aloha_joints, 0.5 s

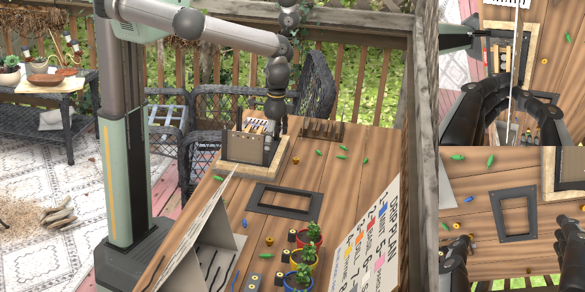R joints 90 12 -109 58 -73 10 35, 645 -123 251, -1 1 -100, -21 98 1, 126, tips 0 -74 145, 23 73 147, 0 73 147, -23 73 146. L joints 105 37 -114 104 -70 17 -9, 498 171 329, -12 -11 -99, 96 25 -14, 0, tips 0 7 144, 23 -7 146, 0 -6 147, -23 -6 146. Torso joints 935. Base. Camera 1361 -1646 1113, -46 75 -47, 85 53 2
[1.839, 0.645, -1.990, 1.815, -1.217, 0.294, -0.148, 0.00, 0.000, 0.007, 0.144, 0.023, -0.007, 0.146, 0.000, -0.006, 0.147, -0.023, -0.006, 0.146, 1.566, 0.216, -1.909, 1.008, -1.276, 0.181, 0.603, 1.00, 0.000, -0.074, 0.145, 0.023, 0.073, 0.147, 0.000, 0.073, 0.147, -0.023, 0.073, 0.146, 0.935, 0.000, 0.000, 0.000]

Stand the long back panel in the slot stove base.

[1.825, 0.609, -1.984, 1.781, -1.213, 0.297, -0.143, 0.00, 0.000, -0.021, 0.126, 0.023, 0.009, 0.138, 0.000, 0.013, 0.138, -0.023, 0.010, 0.138, 1.566, 0.217, -1.909, 1.010, -1.276, 0.181, 0.604, 1.00, 0.000, -0.074, 0.145, 0.023, 0.073, 0.147, 0.000, 0.073, 0.147, -0.023, 0.073, 0.146, 0.935, 0.000, 0.000, 0.000]
